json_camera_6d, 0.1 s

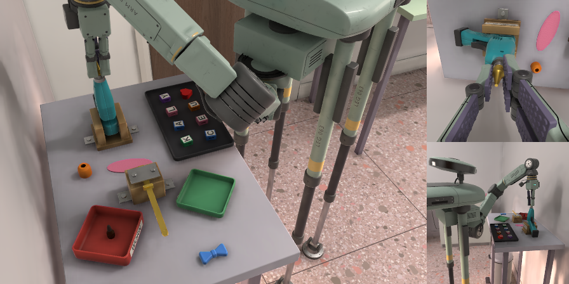R -240 -158 857, -11 68 72, 40 70 -59, 12. Base. Camera 1696, 1 -72 -69
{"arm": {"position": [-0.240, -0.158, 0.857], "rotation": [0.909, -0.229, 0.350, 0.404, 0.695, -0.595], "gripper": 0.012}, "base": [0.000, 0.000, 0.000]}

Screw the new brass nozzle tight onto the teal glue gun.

{"arm": {"position": [-0.240, -0.157, 0.858], "rotation": [0.990, 0.140, 0.015, -0.091, 0.718, -0.690], "gripper": 0.000}, "base": [0.000, 0.000, 0.000]}
